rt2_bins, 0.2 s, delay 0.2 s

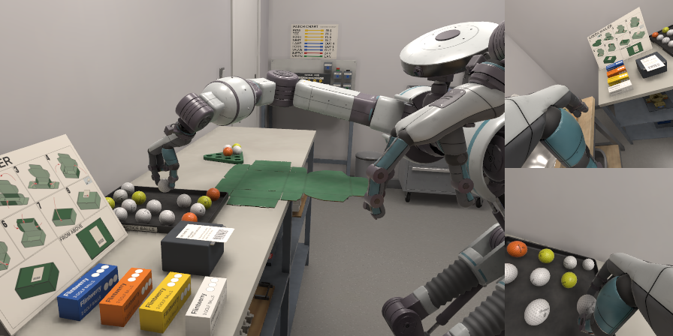R 897 -250 78, 0 1 -100, 67 -74 0, 20, tips 21 29 153, 22 86 154, 9 53 85. L 518 522 277, 0 0 -100, -100 0 0, 119, tips 21 14 152, 30 -130 154, 6 -130 154. Base. Camera 862 1070 494, -17 -95 -28, -98 18 1

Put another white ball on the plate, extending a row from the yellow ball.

0 113 92 133 128 129 116 243 128 128 128 128 128 128 128 128 127 128 128 128 128 128 128 0 128 128 128 128 128 128 128 128 128 128 128 128
